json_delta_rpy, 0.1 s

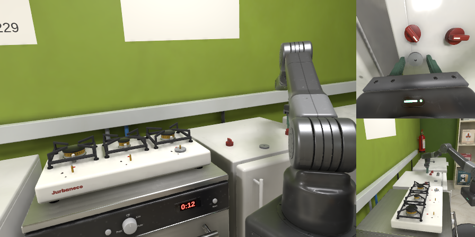R 446 -621 863, 0 0 -100, 25 97 0, 58. Base. Camera -159 528 1215, 80 -56 -23, -58 -81 -7

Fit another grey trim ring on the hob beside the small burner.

{"arm": {"position": {"x": 0.2, "y": -0.2, "z": -0.9}, "grip": 0.16}}
